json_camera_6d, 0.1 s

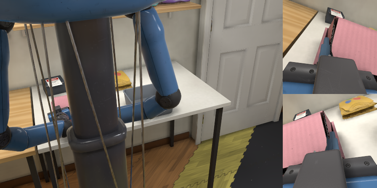R -225 33 1414, -28 -34 90, 96 -6 28, 2. L -410 70 1359, -40 -32 86, 90 -33 29, 6. Base. Camera 1584, -3 -88 -48
{"right": {"position": [-0.225, 0.033, 1.414], "rotation": [0.044, -0.939, -0.341, 0.958, -0.057, 0.280], "gripper": 0.002}, "left": {"position": [-0.410, 0.070, 1.359], "rotation": [-0.189, -0.888, -0.420, 0.897, -0.330, 0.295], "gripper": 0.006}, "base": [0.000, 0.000, 0.000]}

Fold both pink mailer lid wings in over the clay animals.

{"right": {"position": [-0.225, 0.033, 1.414], "rotation": [0.040, -0.941, -0.335, 0.960, -0.057, 0.274], "gripper": 0.004}, "left": {"position": [-0.410, 0.071, 1.359], "rotation": [-0.188, -0.889, -0.417, 0.897, -0.329, 0.297], "gripper": 0.006}, "base": [0.000, 0.000, 0.000]}
